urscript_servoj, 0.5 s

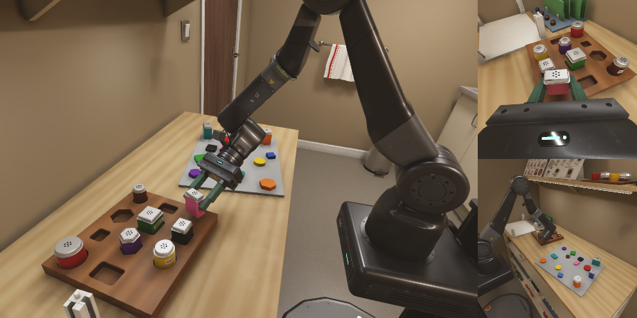R joints 14 47 94 79 58 -134, 554 57 83, 40 76 -51, 88 -47 0, 45. Torso joints 499. Camera 384 537 497, 13 -86 -50, -98 -20 8
servoj([0.2441, 0.8192, 1.6414, 1.3837, 1.0190, -2.3382])
rq_move(151)
set_torso([0.499])

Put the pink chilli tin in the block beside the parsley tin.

servoj([0.2468, 0.8673, 1.6372, 1.4108, 1.0124, -2.3931])
rq_move(189)
